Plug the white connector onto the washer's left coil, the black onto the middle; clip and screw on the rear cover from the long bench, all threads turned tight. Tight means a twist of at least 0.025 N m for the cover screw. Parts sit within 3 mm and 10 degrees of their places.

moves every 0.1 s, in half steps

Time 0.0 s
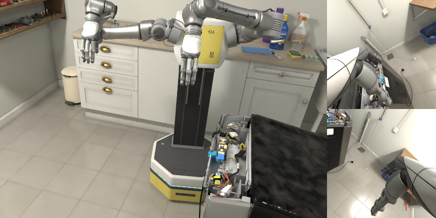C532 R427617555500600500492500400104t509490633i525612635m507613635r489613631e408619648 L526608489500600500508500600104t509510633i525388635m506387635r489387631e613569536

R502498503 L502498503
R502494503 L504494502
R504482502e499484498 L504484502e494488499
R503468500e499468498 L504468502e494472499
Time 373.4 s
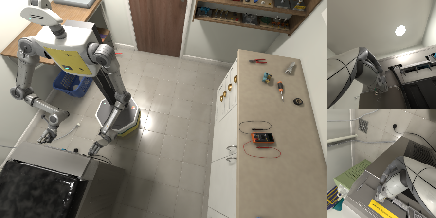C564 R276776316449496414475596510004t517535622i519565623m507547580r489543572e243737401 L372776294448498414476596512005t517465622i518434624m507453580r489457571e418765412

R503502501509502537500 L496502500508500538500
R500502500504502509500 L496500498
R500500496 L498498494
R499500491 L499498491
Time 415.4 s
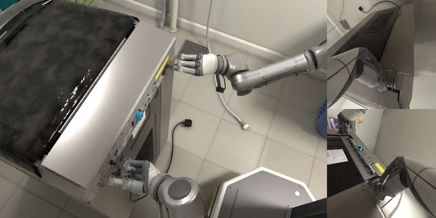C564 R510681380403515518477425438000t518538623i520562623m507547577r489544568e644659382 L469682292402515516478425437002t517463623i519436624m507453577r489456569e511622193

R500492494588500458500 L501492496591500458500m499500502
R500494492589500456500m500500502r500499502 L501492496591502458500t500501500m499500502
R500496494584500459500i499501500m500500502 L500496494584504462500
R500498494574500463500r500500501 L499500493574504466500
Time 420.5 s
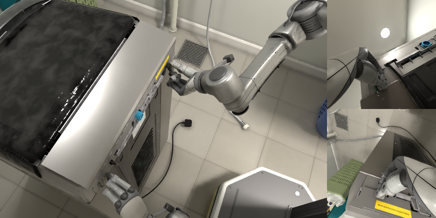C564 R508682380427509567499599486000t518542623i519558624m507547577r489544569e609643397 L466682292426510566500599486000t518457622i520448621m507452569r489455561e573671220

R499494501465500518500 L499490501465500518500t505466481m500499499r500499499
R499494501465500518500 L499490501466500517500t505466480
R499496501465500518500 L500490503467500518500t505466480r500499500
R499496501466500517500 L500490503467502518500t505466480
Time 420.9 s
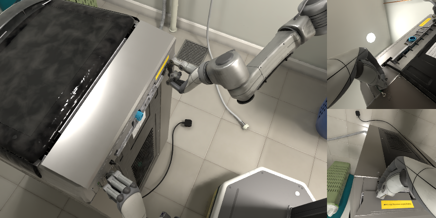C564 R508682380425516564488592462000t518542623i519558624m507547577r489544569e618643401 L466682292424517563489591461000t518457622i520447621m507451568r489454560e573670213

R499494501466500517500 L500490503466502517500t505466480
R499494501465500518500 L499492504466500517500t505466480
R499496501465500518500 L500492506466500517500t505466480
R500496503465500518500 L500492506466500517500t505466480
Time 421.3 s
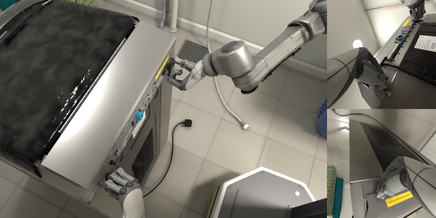C564 R508682380423523559477577441000t518542623i519558624m507547577r489544569e626643402 L466682292422524557479577440000t518457622i520447621m507451568r489453560e571669206

R497496503466500517500 L500492506466500517500t505466480
R497496503466500517500 L500492506466500517500t505466480
R499496501465500518500 L500494506466502517500t505466480
R500496503465500518500 L501494507466502517500t505466480
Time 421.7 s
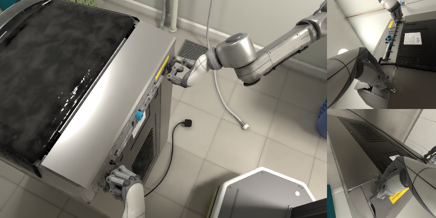C564 R508682380420527553469557424000t518542623i519558624m507547577r489544569e634644402 L466682292419528551471556423000t518457622i520447621m507451568r489453560e568667199

R499496504465500518500 L501494507466500517500t505466480
R499496504466500517500 L501494507466500517500t505466480
R497496503466500517500 L500494508466502517500t505466480
R497498503465500518500 L500496508466502517500t505466480
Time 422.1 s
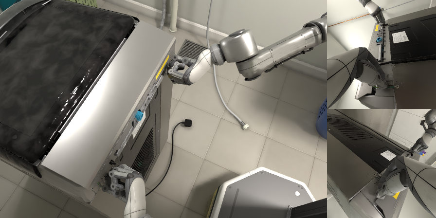C564 R508682380416530545464533412000t518542622i519558624m507547577r489544569e641646399 L466682292415530543466531411000t518457622i520447621m507451568r489453560e563663191

R497498503463500517500 L500496508466500517500t505466480
R499498504463500517500 L500496508466500517500t505466480
R499498504465500515500 L501496510466502517500t505466480
R499498504466500517500 L501498510466502517500t505466480
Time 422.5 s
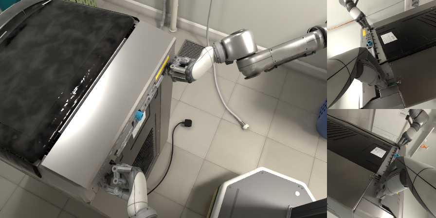C564 R508681380412530537462505407000t518542622i519558624m507547577r489544569e645649396 L466681292411529536464504407000t518457622i520447621m507451568r489453560e552655183

R497498503466502517500 L501498510466502517500t505466480
R499498504463502517500 L501498510465500515500t505466480
R499498504463500517500 L501498510466500514500t505466480
R499498504463500517500 L500498508466500514500t505466480
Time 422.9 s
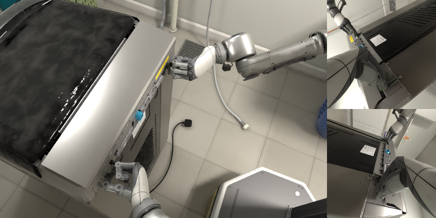C564 R508681380409527530463477410000t518542623i519558624m507547577r489544569e647652392 L466681292408527528465477409000t518457622i520448621m507451568r489453560e533639179

R499498504465500515500 L500500508465502515500t505466480
R499498504465500515500 L500500508465500515500t505466480
R499500504463500517500e487508493 L500500508465500515500t505466480
R497500503463500517500 L500502508465500515500t505466480
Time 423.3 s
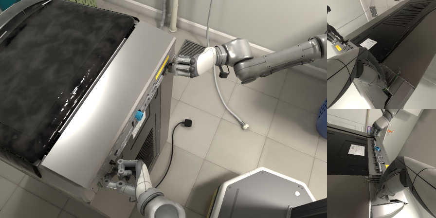C564 R508681381406523524468451419000t518542623i519558624m507547577r489544569e646654389 L466681293405522522470451418000t518457622i520447621m507451568r489453560e519627183

R497500503465500515500 L499502507465500515500t505466480
R497500503465500515500t501508497m500500499r500500499 L499502507465500515500t505466480
R497500503465500515500 L499502507465500515500t505466480
R497502500463500517500t501509496i501493497 L499504507465500515500t505466480
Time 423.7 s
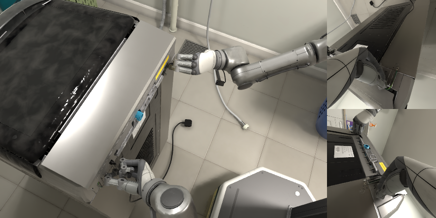C564 R508681381403517519475429434000t518542623i519558624m507547576r489544568e643656386 L466681293403515518477429434000t518457622i520447621m507451568r489453560e511621191

R497502500463500517500t501510496m500500499r500500499 L499504507465500515500t505466480
R497502500465500515500t501511495i501492496 L497504506466498517500t505466481
R497502500466500517500t501512495m500500499 L497504506466498517500t505466480
R496502499466500517500t501513494i502491495r500500499 L497504506465500515500t505466480
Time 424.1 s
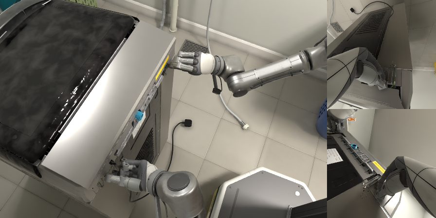C564 R508681381402510515484413454000t518541623i519558624m507547576r489544567e639660382 L467681293401507514487412454000t518457622i520447621m507451568r489453560e507619199

R496502499465500515500t501514494i502490495m500500499 L497504506465500515500t505466480
R496500499465500515500t501514494i502489494e469512477 L496504504466498517500t505466481e486496554
R496500499465500518500t502515494m500500499 L496504504466498517500t505466481
R496500499465500518500t502516493i503488494r500500499 L497504503465498515500t505466481
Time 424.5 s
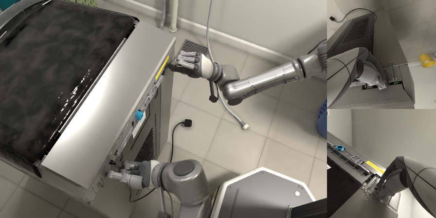C564 R508682381401502513495403478000t518541623i519558624m507547575r489544566e633662377 L467682293401499513498403477000t518457622i520447621m507451568r489453560e505619209

R496500496473500513500t502517493i503487493m500500499 L496504501473500513500t505466480
R496498496t502517492i502486492 Lt505467480
Rt502518492i497486491m500500499 L496502501t505467480
Rt503518491i496485490 Lt505466481
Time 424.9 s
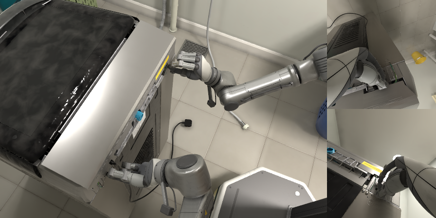C564 R508682381401498514501401489000t518541623i521558624m507547574r489544565e631664374 L467682293401495514503401489000t519457622i520447621m507451568r489453560e504619213

Rt503519491 Lt504468482
R497496497496500501500t502509496i502492496 L497502500496498501500t504471484i505520484m500500501r500501501
R499498496490500504500t500499500i501500500 L499502499492498503500t501486493i502507494m500501505r500502505
R500498494489500506500i501501500 L501502499489500506500t499502499i499492501m500501509r500503508
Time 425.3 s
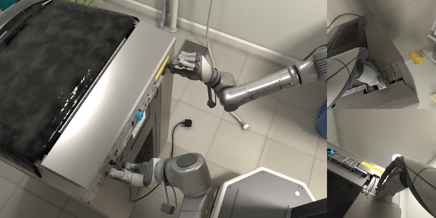C564 R508682381401497514502400493000t518541623i521558624m507547573r489544565e631664373 L467682293401495513504400492000t519457622i520447621m507452569r489454562e504619214

R503498494491500506500t500499500 L503502497490500504500t499508501i498487503m500501510r500500507
R507498493493500504500t500499500i500502500 L509502494494500503500r500501506
R514496492t500498500i500503500m500500501r500500501 L514500492t499506501i499492503m500501504r500501504
R516494493521500490500t499495500i498506500m500500504r500499503 L517496492521500490500m500500502
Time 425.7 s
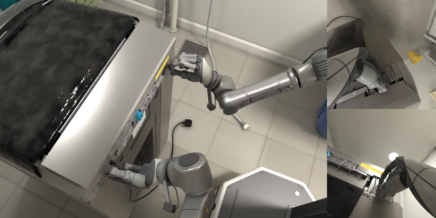C564 R509682380401495514504400498000t518540623i521560624m507547573r489544565e631665371 L468682293401493514506400496004t517464622i519435624m507453579r489456570e504620215

R510492496558500473500i498506500m500500505r500499504 L510494496555500473500i500499500
R504492499582500461500m500500505r500499504 L503492497581500462500
R501492496588498458500i499502500r500500503e555458572 L500492497589502459500
R501494496589498456500e548458565 L499490496589502459500
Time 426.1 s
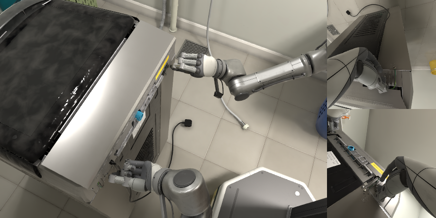C564 R510681380402512516482415450005t517536623i519566624m507547579r489543570e642659382 L469682292401510513485415449005t517464622i519434624m507453580r489457571e508620197

R501494496589498456500 L499490496591504458500
R501494496582500461500 L500492494584504462500
R501494496571500466500m499500501 L500496492569504468500
R500496497562500469500 L500496494562504472500e613598461
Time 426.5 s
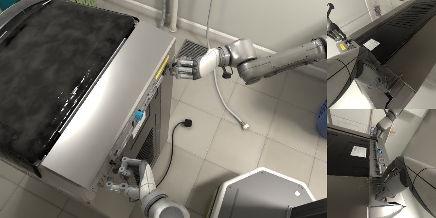C564 R510681379408526528464465413005t517536623i519566624m507547580r489543571e650654389 L469681293407526525467465412005t517465622i519434624m507453580r489457571e524630179

R501498499557498472500 L500498497558504473500
R500498497555498473500 L499504493555502473500
R500496497555500473500 L499504487554500475500e675640568
R500498494561500471500 L499502487562498472500e647608588
